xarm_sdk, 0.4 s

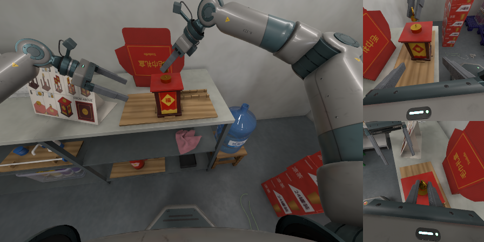R 681 55 1105, 22 62 -75, 94 -33 0, 27. L 609 238 1043, 23 -73 -64, -96 -29 0, 128. Base. Camera 135 0 1350, 67 -2 -74, -3 -100 0
right.set_servo_cartesian([680.7, 54.6, 1104.7, 179.9, -41.5, 70.8])
right.set_gripper_position(180)
left.set_servo_cartesian([608.6, 237.8, 1042.9, -179.9, -50.1, -73.0])
left.set_gripper_position(850)
base.move(0.0, 0.0, 0.0)

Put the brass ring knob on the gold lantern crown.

right.set_servo_cartesian([681.4, 55.9, 1103.2, 179.9, -41.6, 70.1])
right.set_gripper_position(0)
left.set_servo_cartesian([608.4, 236.8, 1043.3, -179.9, -50.1, -73.1])
base.move(0.1, 0.0, 0.0)
